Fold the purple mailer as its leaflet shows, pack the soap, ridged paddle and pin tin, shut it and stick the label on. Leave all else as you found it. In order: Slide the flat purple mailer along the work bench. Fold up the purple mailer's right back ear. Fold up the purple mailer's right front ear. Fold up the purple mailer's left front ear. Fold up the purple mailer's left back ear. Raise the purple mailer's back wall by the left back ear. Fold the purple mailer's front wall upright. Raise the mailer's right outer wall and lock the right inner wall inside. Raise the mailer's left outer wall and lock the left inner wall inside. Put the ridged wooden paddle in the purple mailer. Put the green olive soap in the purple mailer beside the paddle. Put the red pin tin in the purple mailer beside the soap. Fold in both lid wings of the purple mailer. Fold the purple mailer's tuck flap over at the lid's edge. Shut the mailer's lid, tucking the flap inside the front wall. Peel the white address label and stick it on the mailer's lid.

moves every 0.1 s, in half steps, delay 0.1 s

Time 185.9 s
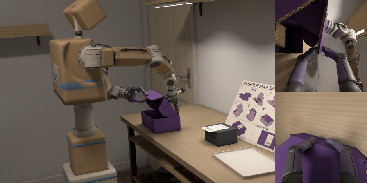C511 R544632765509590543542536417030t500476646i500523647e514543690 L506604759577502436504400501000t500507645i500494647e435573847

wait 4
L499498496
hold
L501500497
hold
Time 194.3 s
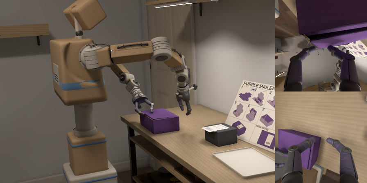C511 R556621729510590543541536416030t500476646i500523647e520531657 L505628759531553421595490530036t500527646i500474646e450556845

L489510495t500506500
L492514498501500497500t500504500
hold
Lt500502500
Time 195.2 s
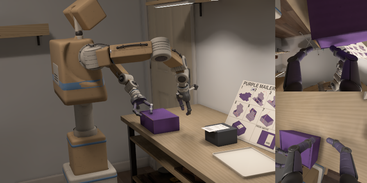C511 R557620723510587548534543416025t500478645i500520646e520532649 L503627759531553421595489530043t500530646i500471646e449555846

R517484395533534519500t500506498i500491497e471522384 L502452510509498503500t500495500i500504500
R521484383538540523500t500498502i500504502e460526382 L521458517517496507500t500496500i500504500
R521488386538540523500 L541468520527496511500t500496500i500504500
R520498389539540521500t500497502 L555476523532496512500t500496500i500504500
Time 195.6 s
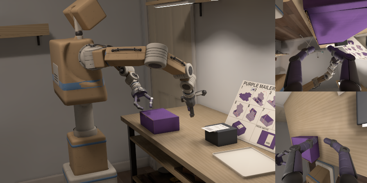C511 R561617701513574566504566425022t500479646i500518646e511537624 L508620763530563428595490531033t500525646i500475646e452544846

R520508389540542523500 L557480526535494515500t500496500i500504500
R518516393539540521500 L556482524535494515500t500496500i500504500e554436441
R516522397538540523500i500501500 L555482523534494513500t500496500i500504500
R515530399538542523500 L550482523532494512500t500496500i500504500
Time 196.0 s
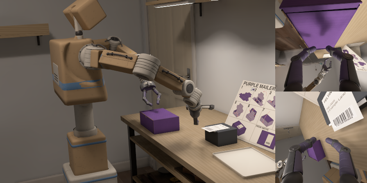C511 R566621678524556579472582450025t500479646i500520647e500547611 L520617768525581447594492533024t500520646i500480646e462532835

R514532405536540521500 L544484521528494509500t500496500i500504500
R510528420531534517500 L526490513519496506500t500496500i500504500
R507522439525526512500 Lt500496500i500498500
R501512470515516507500 Lt500496500
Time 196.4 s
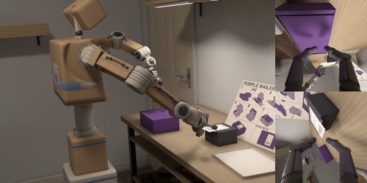C511 R569627661537542583452585479026t500479646i500521647e495559608 L527615771522589460594492534015t500515646i500483646e467527826

R497502492 Lt500496500
Lt500496500
Lt500496500
Lt500496500
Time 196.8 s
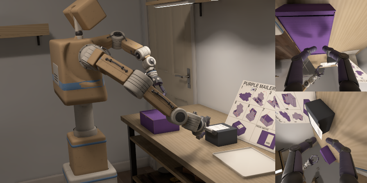C511 R569627659539541583450585482026t500479646i500521647e494560608 L526615771522589460594492534014t500510646i500480646e467527826

Lt500496500
R495496503 L495496503t500496500
L493496505t500499499i500503499
R495494503 Lt500495497i500510497
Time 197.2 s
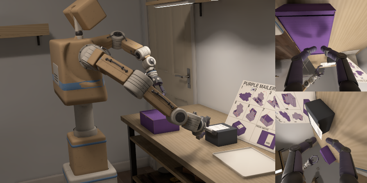C511 R569627659539541583450585482026t500479646i500521647e494560608 L526615771522589460594492534009t500506646i500480646e467527826

Lt500498500i500504500
Li500502501
Lt500501502i500501502
Li500503501
Li500504500
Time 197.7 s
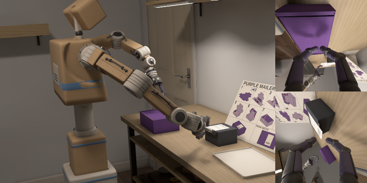C511 R569627660539541583450585482026t500479646i500521647e494560608 L526615772522589460594492534003t500504646i500485646e467527826

R500502507 Li500505500
R504512517 Li500505500
R509520528 Li500505500
R512518535 Li500505500
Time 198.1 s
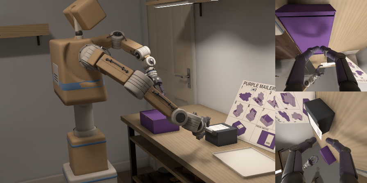C511 R570629662539541583450585482026t500479646i500521647e495563611 L526615772522589460594492534000t500505646i500490647e467527826

R516512540
R515504539 Lt500494497i500509496
R511500529 Lt500495498i500506497
R503498515
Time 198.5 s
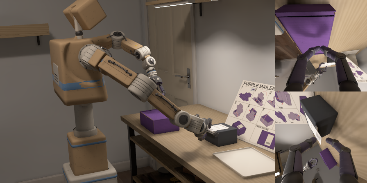C511 R574632669539540583450585482026t500479646i500521647e498566616 L526615772522589460594492534000t500505646i500493647e467527826

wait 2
Lt500497499i500505498
hold
Rt500506500i500495500 Lt500497498
hold
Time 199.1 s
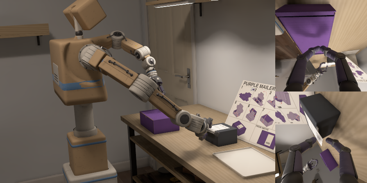C511 R574632670539541583450585482024t500480646i500520647e499566616 L526615772522589460594492534000t500505646i500492647e467527826

Rt500506500i500495500
Rt500506500i500495500 Li500504498
Rt500506500i500495500 Lt500497499
Rt500506500i500495500
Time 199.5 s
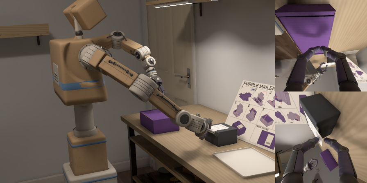C511 R574632670539541583450585482010t500488646i500514647e499566616 L526615772522589460594492534000t500505646i500492647e467527826

Rt500506500i500494500 Lt500498499
Rt500503500i500494500
Rt500500499i500494500
Rt500502499i500497500
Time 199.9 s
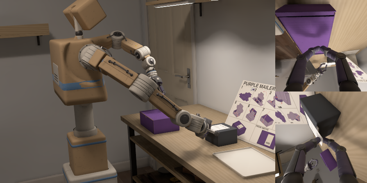C511 R574632670539541583450585482001t500490647i500508647e499566616 L526615772522589460594492534000t500505646i500492647e467527826

Rt500507497i500494497
R497496502t500511496i500490495
Rt500512495i500487493
Ri500486493
Rt500511495i500485492
R494492502t500513494i500483491
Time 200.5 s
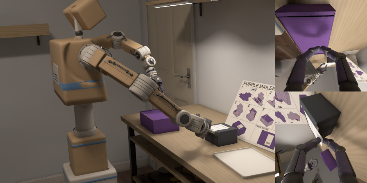C511 R575632670539540583450585482000t500493646i500507647e499566616 L526615772522589460594492534000t500505646i500492647e467527826

R490478500i500482490
R486462500
R481446501t500513494i500484491
R483428507t500510495i500487493
